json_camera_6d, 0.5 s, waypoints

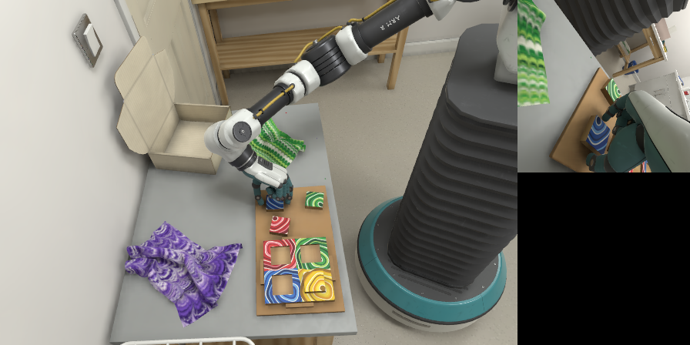R 40 72 926, 9 84 53, 99 -4 -10, 35, tips 15 12 124, 15 81 125, 6 44 74, -10 40 66, -21 39 59. Base. Camera 1602, -11 -61 -78
{"arm": {"position": [0.040, 0.072, 0.926], "rotation": [0.064, -0.538, 0.841, 0.994, -0.044, -0.104], "gripper": 0.035, "thumb": [0.015, 0.012, 0.124], "index": [0.015, 0.081, 0.125], "middle": [0.006, 0.044, 0.074], "ring": [-0.010, 0.040, 0.066], "little": [-0.021, 0.039, 0.059]}, "base": [0.000, 0.000, 0.000]}

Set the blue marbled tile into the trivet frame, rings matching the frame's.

{"arm": {"position": [0.041, 0.072, 0.926], "rotation": [0.064, -0.538, 0.840, 0.994, -0.044, -0.105], "gripper": 0.011, "thumb": [0.016, 0.025, 0.124], "index": [0.016, 0.066, 0.125], "middle": [0.006, 0.044, 0.074], "ring": [-0.010, 0.041, 0.065], "little": [-0.021, 0.039, 0.058]}, "base": [0.000, 0.000, 0.001]}
